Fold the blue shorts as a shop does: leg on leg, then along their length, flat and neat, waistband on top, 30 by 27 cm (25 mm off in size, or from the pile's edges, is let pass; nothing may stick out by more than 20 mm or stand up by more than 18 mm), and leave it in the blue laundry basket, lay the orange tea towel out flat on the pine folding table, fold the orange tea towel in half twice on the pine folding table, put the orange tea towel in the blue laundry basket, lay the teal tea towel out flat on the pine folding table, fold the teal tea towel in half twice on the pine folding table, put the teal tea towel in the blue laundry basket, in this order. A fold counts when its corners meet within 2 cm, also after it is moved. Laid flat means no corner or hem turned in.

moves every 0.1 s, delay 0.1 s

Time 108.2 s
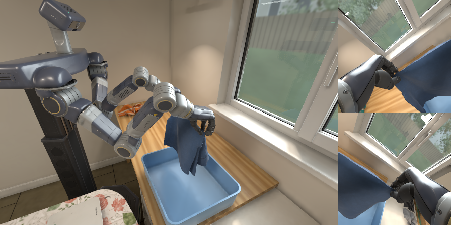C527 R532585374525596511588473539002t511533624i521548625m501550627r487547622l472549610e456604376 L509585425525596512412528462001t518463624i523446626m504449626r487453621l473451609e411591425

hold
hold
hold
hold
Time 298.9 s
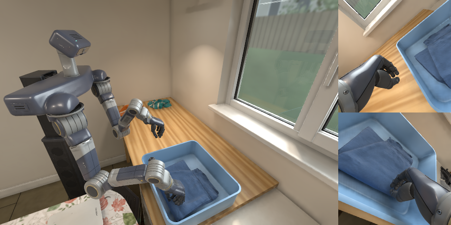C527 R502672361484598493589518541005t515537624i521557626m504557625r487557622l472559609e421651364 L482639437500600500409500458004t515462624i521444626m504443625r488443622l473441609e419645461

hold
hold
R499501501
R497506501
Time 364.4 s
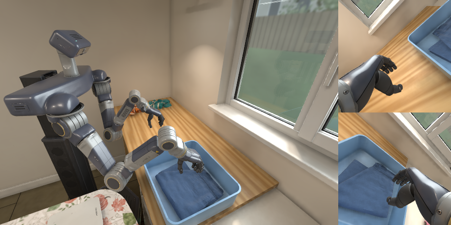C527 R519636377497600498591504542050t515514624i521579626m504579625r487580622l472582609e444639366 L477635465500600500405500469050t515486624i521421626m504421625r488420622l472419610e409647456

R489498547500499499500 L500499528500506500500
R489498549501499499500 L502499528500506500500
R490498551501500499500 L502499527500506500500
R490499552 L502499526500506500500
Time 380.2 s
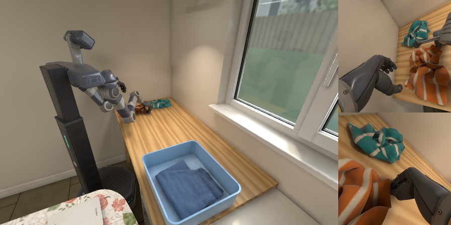C527 R443681599499600500591501541000t515541625i521556627m504549626r487548622l472550610e421648510 L381635613500600500439500421050t515486624i521421626m504421625r488420622l472419610e365644550

Ri500490497
R498505498t500506499
Rt501512495i499492497m501496498
Rt502523490i498487495m501493496
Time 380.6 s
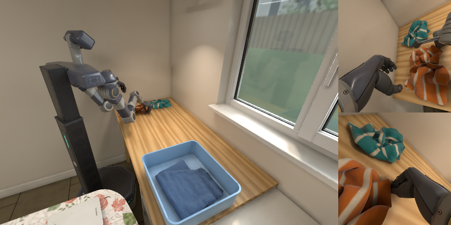C527 R443682599499600500591501542000t515542625i522551626m504548626r487547621l472549610e421648510 L381635613500600500439500421050t515486624i521421626m504421625r488420622l472419610e365644550

R498504498t504531484i497483492m501491495
Rt504529485
hold
Rt504526486
hold
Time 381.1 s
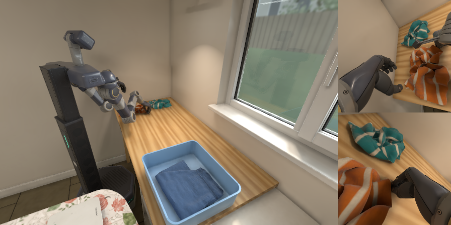C527 R443682599499600500591501542000t515547623i523551626m504547625r487547621l472549610e420648510 L381635613500600500439500421050t515486624i521421626m504421625r488420622l472419610e365644550

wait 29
R500494498
R500489496500500500500
R500485496501500499500
R500484495501500498500
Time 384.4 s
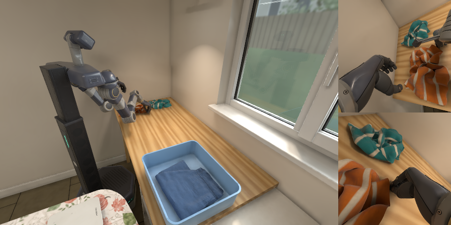C527 R443679598499600500591501542000t515547623i523551626m504547626r487547621l472549610e421648510 L381635614500600500439499421050t515486624i521421626m504421625r488420622l472419610e365644550

R502483496501500497500
R503484495501500497500t501500500i498497499m500502499r500504500l500502500
R503484495502500497500t500499500i499499500m499503500l500504500
R503485494502500497500t500499499
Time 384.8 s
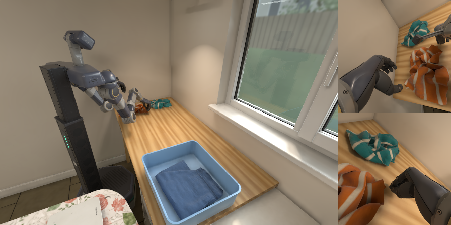C527 R444672596503600502591497542000t515545624i522552626m504549625r487549621l472550610e421649510 L381635613500600500439500421050t515486624i521421626m504421625r488420622l472419610e365644550

R504485493501500496500t500500499i500498499
R505486493501500496500
R503491496t500502499i500498499
Rt500503499m500500499
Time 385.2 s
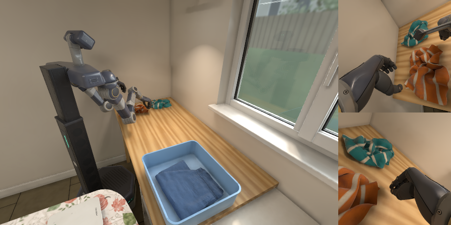C527 R446666594508600504591491541000t514543623i522552626m503550626r487551621l472553610e421649509 L381635613500600500439500421050t515486624i521421626m504421625r488420622l472419610e365644550

hold
hold
R498500505500496501500t501500500i499500500m500502501r500502501l500502500
R497501511499492502500t500489501i501510501m500507500r500509501l499507501
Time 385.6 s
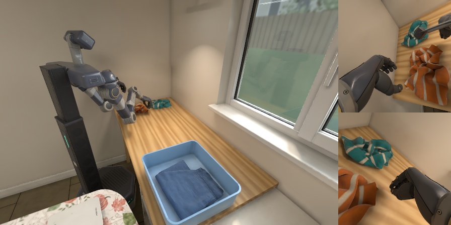C527 R446666595507600504590492544000t514543623i522552626m503551625r487551621l472554610e421649509 L381635613500600500439500421050t515486624i521421626m504421625r488420622l472419610e365644550

R497502512499490502500t500478501i501519501m499518501r500519501l498518501
R497503512499490502500t500476500i500522500m500521500r500523500l500519500
R497504510499491502500t500483500m501515500r500516499l501514499
R497504510499491502500i498508499m501509500l502507499
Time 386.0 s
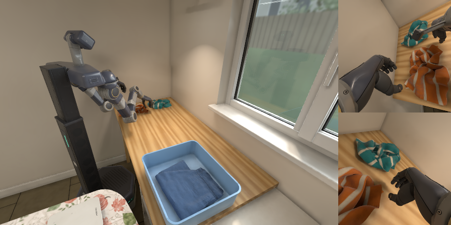C527 R445667600504600502582496556037t514520624i522573626m503571625r487574622l471573610e423647511 L381635614500600500439500421050t515486624i521421626m504421625r488420622l472419610e365644550

R497505509499490502500l501505499
R497506508499490502500t501500500i499500499m500503500
R498507506499491501500
R498506506499492501500
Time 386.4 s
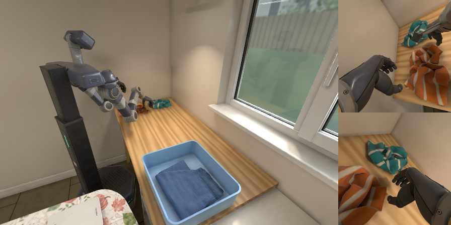C527 R444670604501600501573499568043t515518624i521575625m504575625r487576621l472578609e424647512 L381635613500600500439500421050t515486624i521421626m504421625r488420622l472419610e365644550

R497508506499493501500
R497509505500495501500
R497510503500495501500
R498511502499495501500
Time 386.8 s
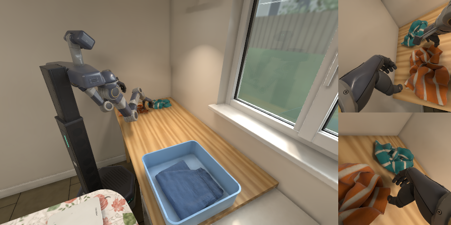C527 R443674607499600499567501575042t515518624i521575625m504576625r487576621l472578609e424646512 L381635614500600500439500421050t515486624i521421626m504421625r488420622l472419610e365644550

R499512501
R500511500
R499511499
R499511499
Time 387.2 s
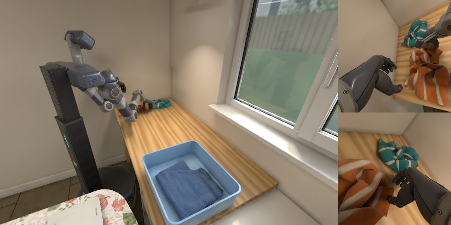C527 R443680607498600498565502576042t515518624i521575625m504576625r487576621l472578609e424647511 L381635613500600500439500421050t515486624i521421626m504421625r488420622l472419610e365644550

R499507499
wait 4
R500500499t500500501
R500502499
R500503499
hold
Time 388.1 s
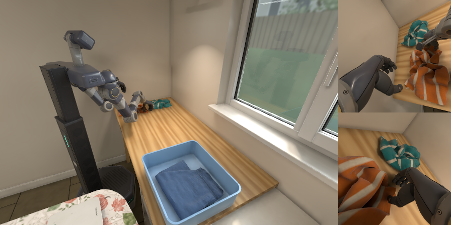C527 R443681607498600499565502576042t515518625i521575625m504576625r487576621l472578609e424647511 L381635613500600500439500421050t515486624i521421626m504421625r488420622l472419610e365644550

hold
R500504498
hold
R499503498
Rt500500499
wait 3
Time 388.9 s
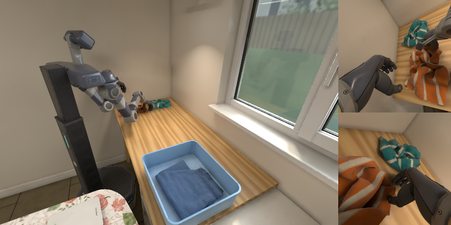C527 R443682607498600499565502576043t515518624i521575625m504575625r487576621l472578609e424647511 L381635613500600500439500421050t515486624i521421626m504421625r488420622l472419610e365644550

Rt500503500i500497500m500496500r500496500l500495500
R499503498t500504500i500496500m500495500
R498503496i500496500r500495500l500495500
R498502496i500496500m500495500r500496500l500495500
R498502496t500503500i500496500m500495500r500496500l500495500
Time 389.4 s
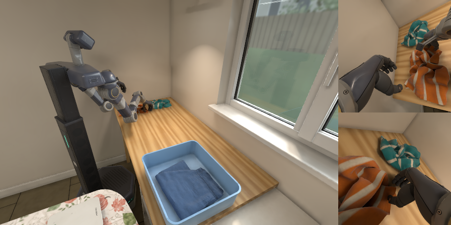C527 R442682607498600499565502576036t515520624i521572625m504571625r487572621l472573609e423647510 L381635613500600500439500421050t515486624i521421626m504421625r488420622l472419610e365644550

R497502496t500503501i500496500m500495500r500496500l500495500
R497502496i500496500m500495500r500496500l500495500
R497502496t500503501i500496500m500495500r500496500l500495500
R497503496t500504500i500496500m500495500r500496500l500495500
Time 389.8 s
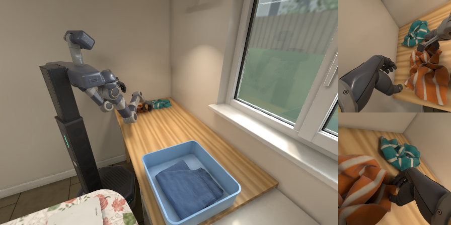C527 R441681606498600499565502576027t515525624i521567625m504565625r487567621l472567609e423648509 L381635613500600500439500421050t515486624i521421626m504421625r488420622l472419610e365644550

R497503496t500504500i500496500m500495500r500496500l501495500
R497504496t500504500i500496500m500495500r500496500l501495500
R497504496t500503500i500496500m500495500r500496500l500495500
R497503496t500503500i500496500m500495500r500496500l500495500
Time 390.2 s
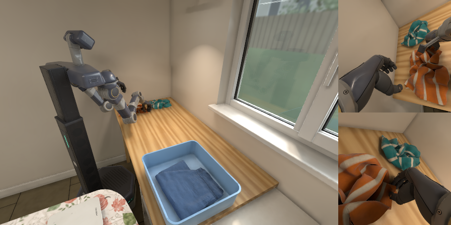C527 R440682605498600499565502576014t515531624i521562625m504558625r487561621l473560609e422649508 L381635613500600500439500421050t515486624i521421626m504421625r488420622l472419610e365644550

R498503496t500502501i500496500m500495500r500496500l500495500
R498503496t500502501i500495500m500495500r500496500l500495500
R497504496t500503501i500495500m500494500r500495500l500495500
R497504496t500504501i500494500m500494500r500495500l500495500
